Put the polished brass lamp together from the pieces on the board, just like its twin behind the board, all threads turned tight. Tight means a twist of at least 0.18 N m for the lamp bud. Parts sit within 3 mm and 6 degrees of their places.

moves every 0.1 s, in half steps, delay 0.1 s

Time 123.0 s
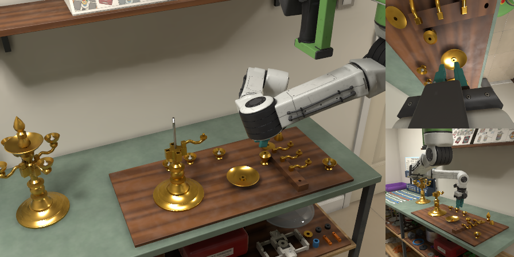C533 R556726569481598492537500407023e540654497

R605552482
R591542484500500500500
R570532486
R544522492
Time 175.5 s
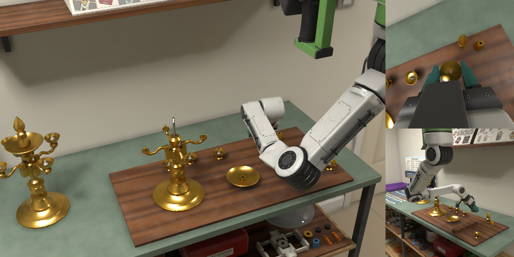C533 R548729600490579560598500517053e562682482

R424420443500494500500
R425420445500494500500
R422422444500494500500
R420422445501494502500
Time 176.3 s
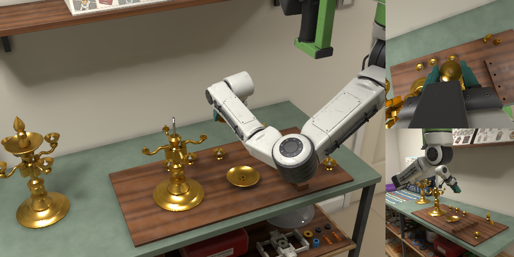C533 R515696577485579559597500525053e556661466

R420426443500494500500e489450479
R419428441500494500500e492456482
R417432437501494502500e494460485
R418438433501492502500e495462487
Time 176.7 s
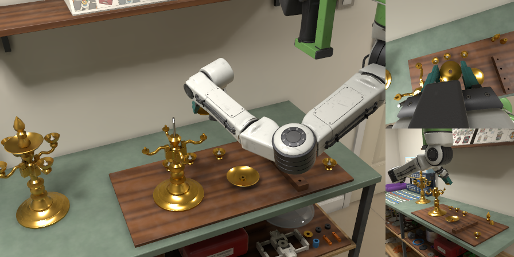C533 R498681564482579559596500529053e554651463

R418448428500490500500e495466489
R423460430500492500500e497474493
R435470438500492500500e498480494
R455482454e500488496
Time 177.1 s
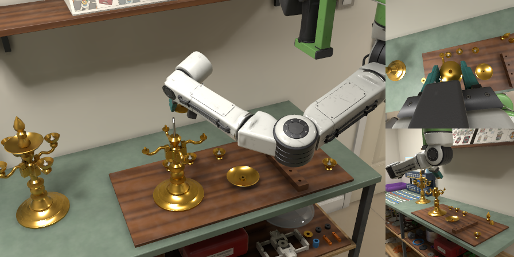C533 R482672550479579558594500535053e553645461

R473494472500496500500e499494498
R488500488
hold
R500498500
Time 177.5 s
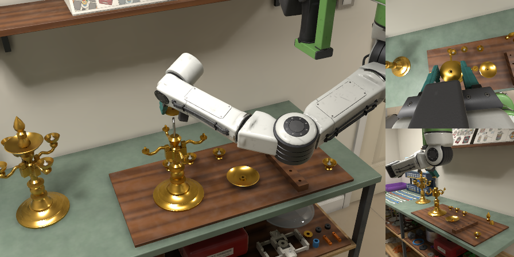C533 R478671546478579557593500536053e553644461

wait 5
R500502500
R500506500
R500510500
R502510499
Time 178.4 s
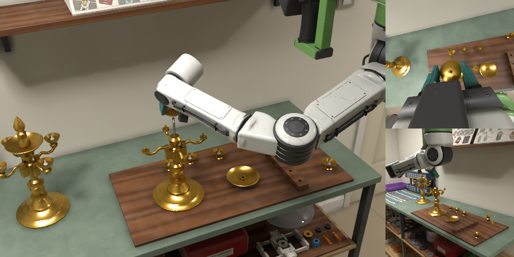C533 R478673546478579557593500536053e553645461

R502510499
R500510500
R500512500
R500512500
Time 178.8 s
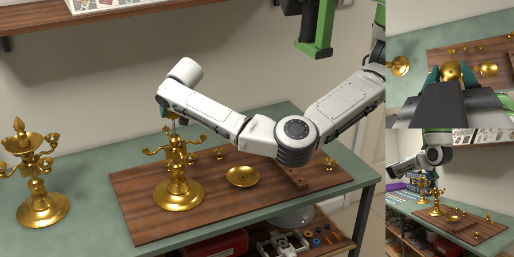C533 R478675546478579557593500536053e553647461

R502510499
R502510499
R500510500
R500510500
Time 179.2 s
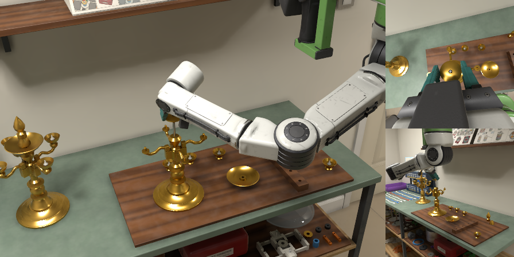C533 R478678546478579557593500536053e554648461

R500510500
R500510500
R500510500
R502510499
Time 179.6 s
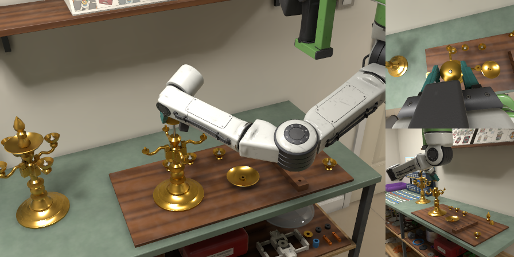C533 R478680546478579557593500536053e554650462

hold
hold
hold
R500520500
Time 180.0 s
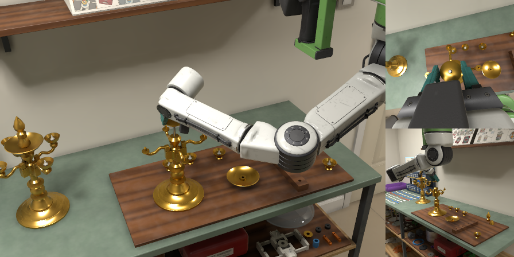C533 R478681546478579557593500536053e554650461

R500542500e507518501
R500550500e509520501
R501544497
R501532497
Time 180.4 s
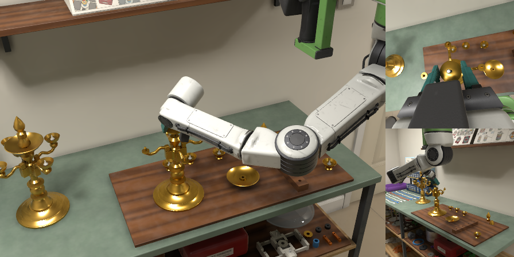C533 R478690546478579557593500536053e556655462

R500518500
R500508500
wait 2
R500500500500500500511
hold
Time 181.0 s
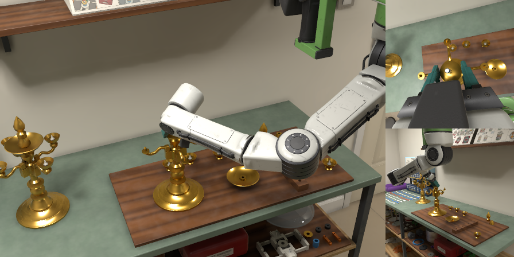C533 R478693546478579557593500536053e556656462

hold
hold
hold
hold
R506496489
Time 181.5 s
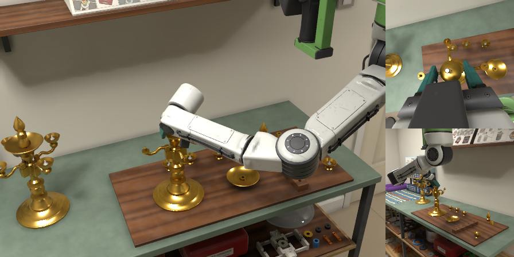C533 R478693546478579557593500536064e556656462

R513492469
R520488448
R525486435
R525474435e536490457
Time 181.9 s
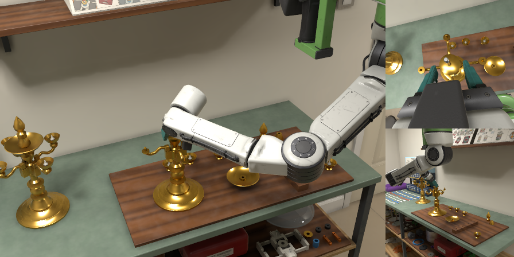C533 R481691538478579557593500536064e562657456

R517454443e525474461
R501434465e501460478
R481424495500498500500
R469430535500490500500
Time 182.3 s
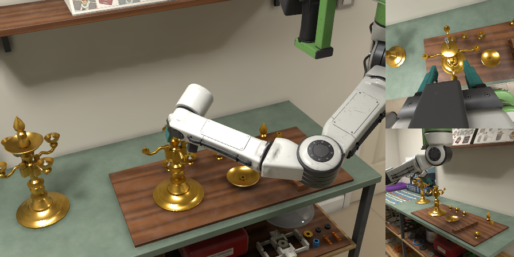C533 R483681528477579557593500537064e563650451

R466450573500474500500
R469472602500460500500e452458540
R475488617500452500500
R481500621500448500500
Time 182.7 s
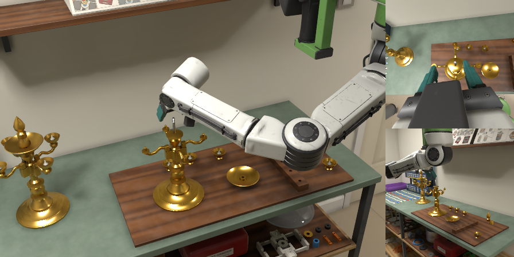C533 R476672545466579551583500556064e552641460

R486510621500444500500
R486522616499442503500
R488534611499440503500e442476615
R490556600500438500500e452490622
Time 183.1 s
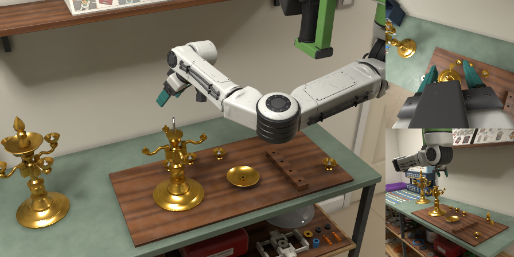C533 R472675570449579533554500584064e540635481

R494580583500436500500
R496600558499438503500
R499616533499444503500
R501624508500452500500e505558574
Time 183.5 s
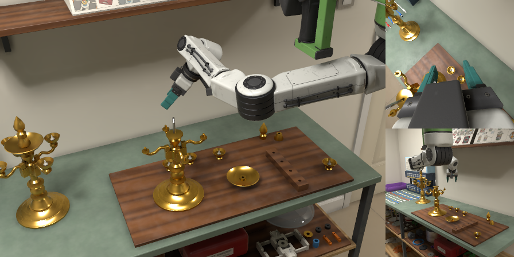C533 R471692586439579508513500599064e535642505

R505628491500458500500e511560558
R506628482498462501500e517564551
R507628480498464501500e521564550
R505616481500468500500e523556549
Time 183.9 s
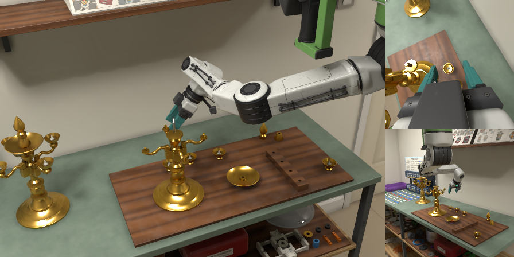C533 R472719584440579489482500598064e538655517

R506598484500474500500e521546545
R506570489500480500500
R504542494500488500500
R500516496
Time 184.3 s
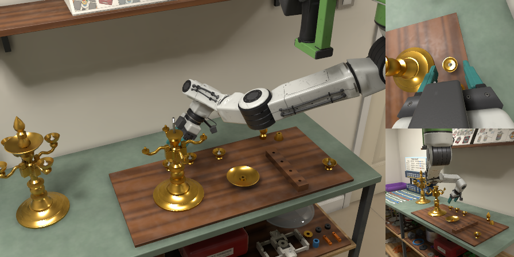C533 R472738581442579478465500594064e542662525

R501506497
R500500500500500500500
hold
hold
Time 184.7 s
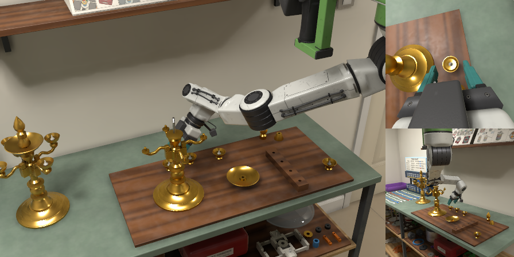C533 R472739581443579478464500593064e542663525

hold
R487514495500500500496
R476532489
R475548491
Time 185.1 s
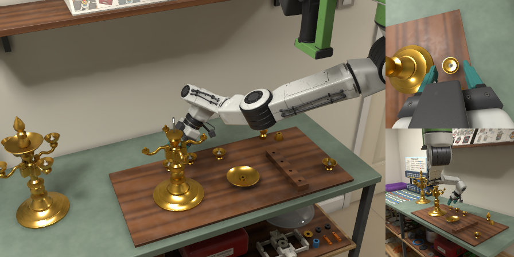C533 R470743580443579477464500593064e543664527

R480550493
R490540496
R497526497
R500512500
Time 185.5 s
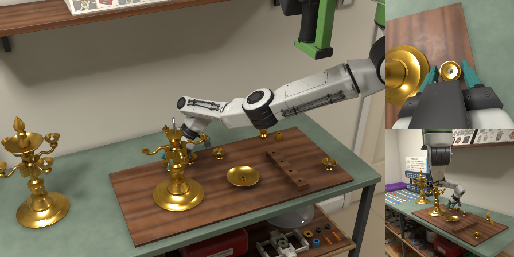C533 R467751579443579477464500593060e545666533

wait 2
R502500499500500500460
R502500499500500500460
R500500500500500500460
hold
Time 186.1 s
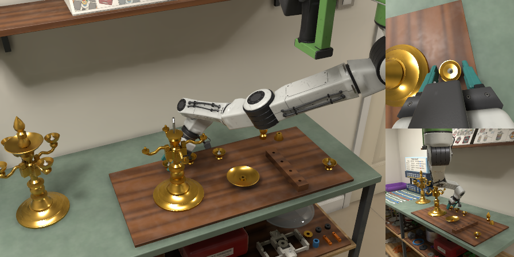C533 R467752579443579478464500593054e546667533

R501498502500500500460
R501498502500500500490
R500496500500500500490
R499486498500500500490
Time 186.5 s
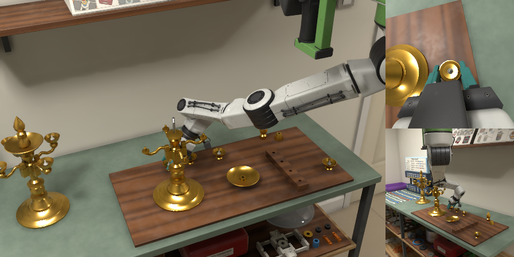C533 R467752579443579477464500593047e546667533

R499468498
R504438500500506500500e480476452
R514412503500516500500e472462427
R530404505500534500500e473454399
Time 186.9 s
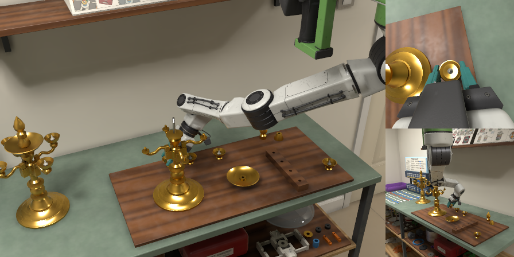C533 R468742579442579480467500594047e542662524

R548410506500552500500e478454386
R559416501499566498500e488452377
R563418495499572498500e498450375
R563420489500576500500e508448375
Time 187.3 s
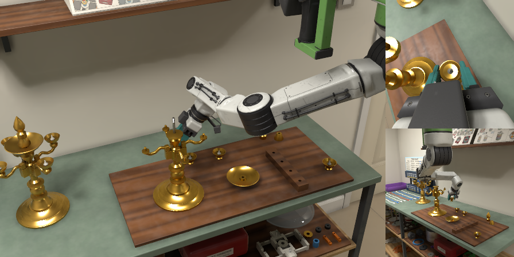C533 R478723580438579504506500600047e539652498

R560420483500578500500e515440381
R557418470499578498500e521424385
R553418456499578498500e531420387
R545426442502570499500e540424394
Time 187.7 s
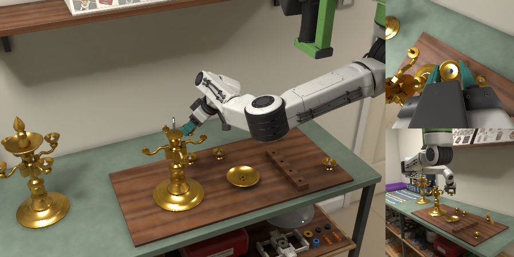C533 R490707575450579535558501581047e543637474

R538436434502560499500e547446406
R531444435502552499500e553472415
R526450439502546499500e551498431
R519462447502538499500e546510444
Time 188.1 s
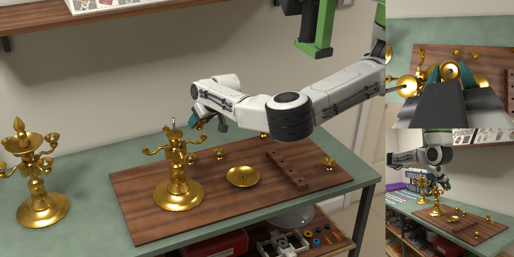C533 R498694562469579553586500551047e553630456

R511478465502524499500
R506492482500512500500
R502498495
hold
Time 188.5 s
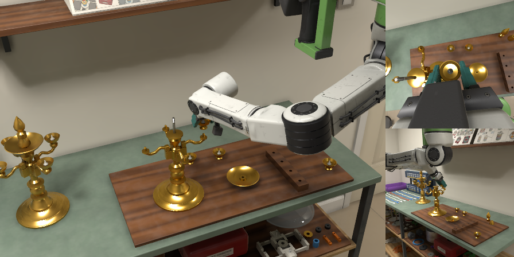C533 R501690555478579557593500537047e557632452

hold
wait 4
R502500499
R502506499
R499510498
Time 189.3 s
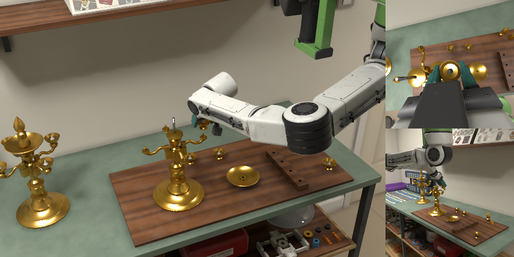C533 R501690555477579557593500537047e557632452

R499512498
R500512500
R500512500
R500510500
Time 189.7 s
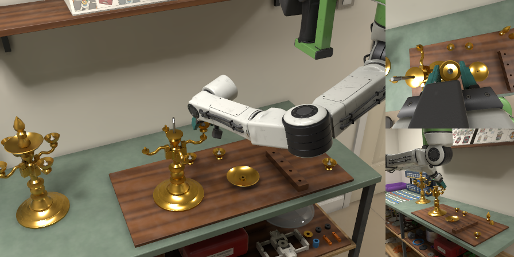C533 R501693555478579557593500537047e557634452

R500510500
R500510500
R500510500
R500510500
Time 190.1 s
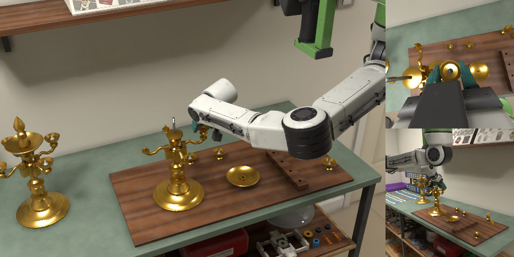C533 R501695555478579557593500537047e557635452

R500512500
R500512500
R502510499
R502508499
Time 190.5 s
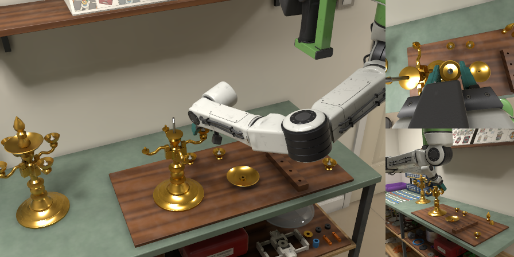C533 R500698555478579557593500537047e557637453

hold
hold
R500502500500500500512
hold
hold
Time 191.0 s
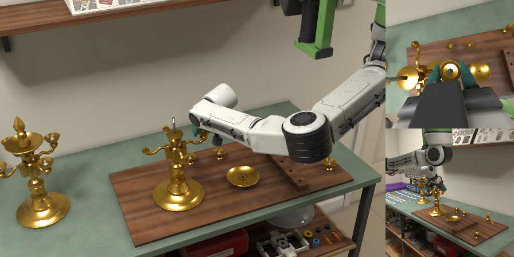C533 R501698555477579557593500537047e558638453

hold
hold
hold
R500494500
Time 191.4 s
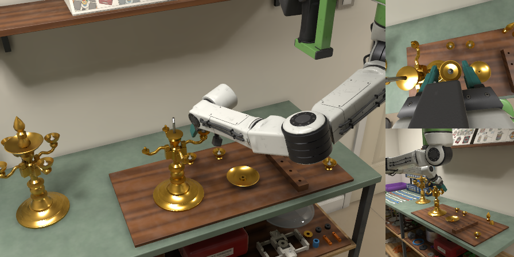C533 R501699555477579557593500537059e558638453

R500468500e498476496
R503442501e498458494
R514428503500506500500e500456494
R528434505500514500500e506470489
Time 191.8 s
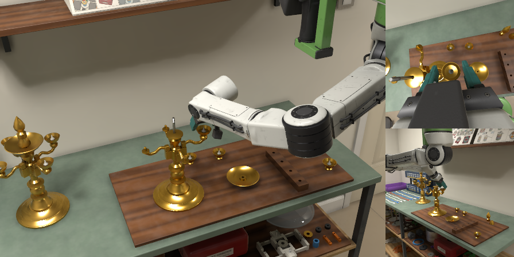C533 R502689555478579557594500535059e557631452

R557470513500526500500e509496490
R585512521500538500500e510528494
R604544526502550499500e513550495
R615558526502554499500
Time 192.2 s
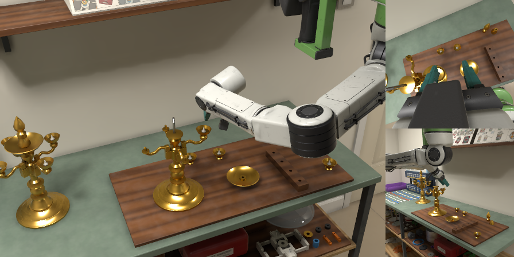C533 R518689559494579561600500510059e560635450

R619562526500556500500
R621562525499556498500e500552515
R620562523499558498500e494546522
R618562522500556500500e490544528
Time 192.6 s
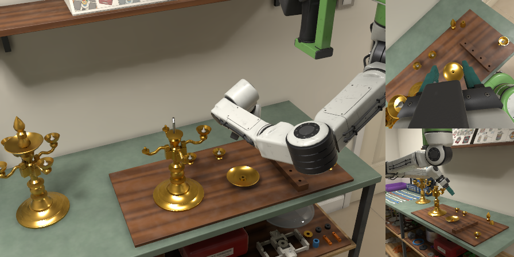C533 R543702564519579558595500469059e560646452

R619562524500556500500e486542534
R618564522500556500500e481540543
R619564520500556500500e477540553
R618562518499556498500e473540559
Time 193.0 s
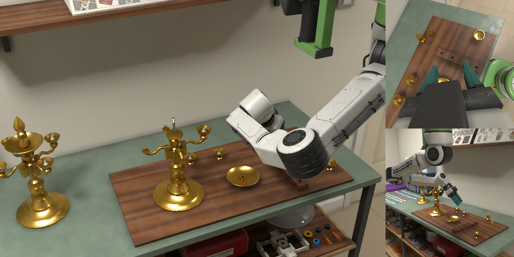C533 R569716569541579546574501433059e557655461

R615560517499556498500e472540568
R614562517500556500500e471540580
R614562517500556500500
R611560516500554500500
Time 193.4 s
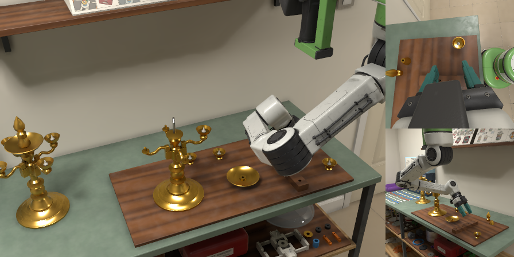C533 R593729572557578525541500409059e551664478

R597552514498548501500
R576542511500538500500
R549528508500524500500
R526514504500512500500
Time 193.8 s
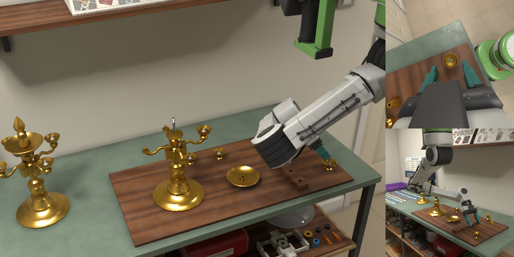C533 R610738575561578508513500401059e549672494

R510504502501506502500
hold
R500500500
hold
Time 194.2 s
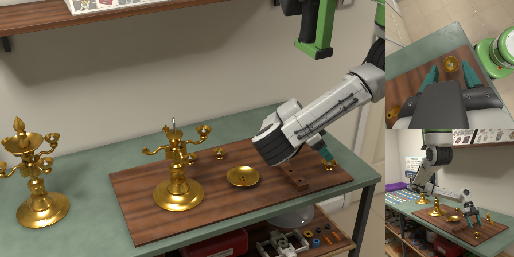C533 R611739575561579507511500401059e549672496

hold
hold
R513514501
R527532502
R529546503
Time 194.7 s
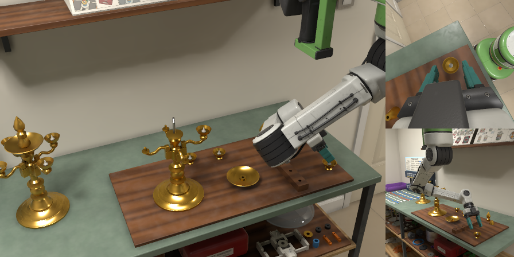C533 R614742575561579507511500401059e550674497

R520550502
R511542500
R504528498
R500512500
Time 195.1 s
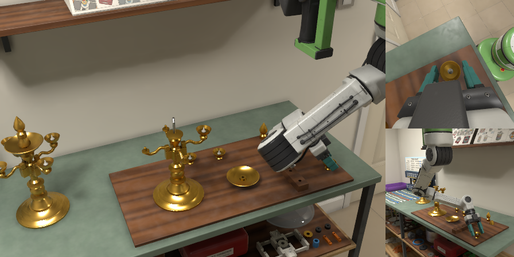C533 R617751575561579507511500401059e553679498

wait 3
R500500500500500500460
R500500500500500500460
R500500500500500500460
hold
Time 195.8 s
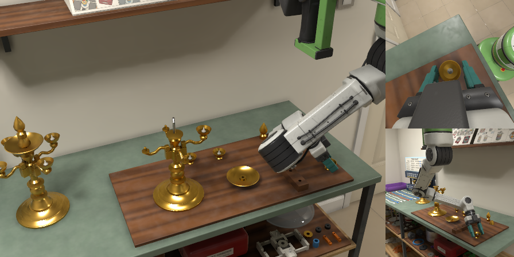C533 R617752575561579507511500401057e553679498

R500498500500500500460
R500498500500500500460
R500500500500500500490
R500500500500500500490
R502492499500500500490
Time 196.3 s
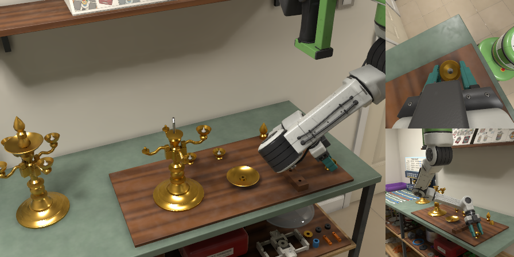C533 R617752576561579507511500401048e553679498

R502478499e490486502
R487466501500492500500
R465456504500478500500
R434450508500458500500
